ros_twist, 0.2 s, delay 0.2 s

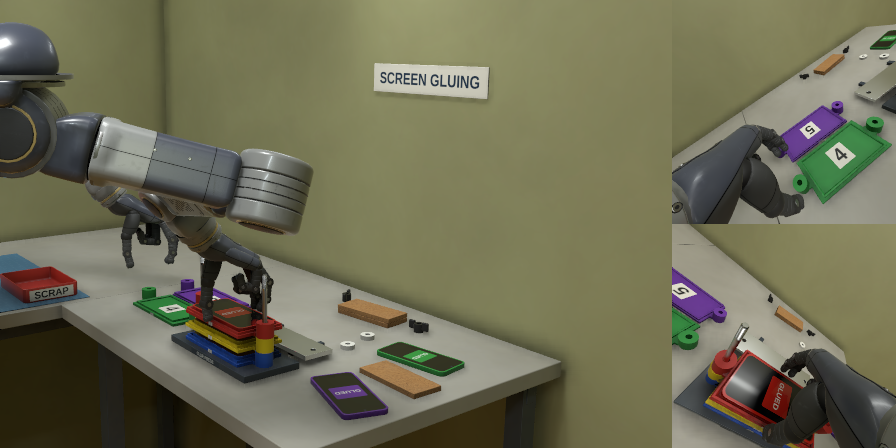R 453 -70 83, 2 0 -100, 100 -2 2, 77, tips 14 0 124, 24 92 126, 6 93 125, -10 40 63, -22 40 57. L 482 299 84, -3 -21 -98, -99 16 0, 64, tips 15 -7 125, 24 -86 126, 7 -86 126, -10 -40 66, -21 -39 60. Base. Camera -225 -1202 500, 60 77 -20, 79 -61 2

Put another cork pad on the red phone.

right_twist: {linear: {x: 0.002, y: -0.006, z: 0.082}, angular: {x: 0.00, y: 0.00, z: 0.00}}
right_gripper: {position: 0.076}
right_thumb: {thumb_x: 0.005, thumb_y: 0.013, thumb_z: 0.000}
right_index: {index_x: 0.000, index_y: -0.011, index_z: 0.000}
right_middle: {middle_x: 0.000, middle_y: -0.015, middle_z: 0.000}
right_ring: {ring_x: 0.000, ring_y: 0.000, ring_z: 0.005}
right_little: {little_x: 0.003, little_y: -0.003, little_z: 0.007}
left_twist: {linear: {x: 0.000, y: 0.000, z: 0.000}, angular: {x: 0.00, y: 0.00, z: 0.00}}
left_gripper: {position: 0.064}
left_thumb: {thumb_x: 0.000, thumb_y: 0.000, thumb_z: 0.000}
left_index: {index_x: 0.000, index_y: 0.000, index_z: 0.000}
left_middle: {middle_x: 0.000, middle_y: 0.000, middle_z: 0.000}
left_ring: {ring_x: 0.000, ring_y: 0.000, ring_z: 0.000}
left_little: {little_x: 0.000, little_y: 0.000, little_z: 0.000}
cmd_vel: {linear: {x: 0.000, y: 0.000}, angular: {z: 0.00}}
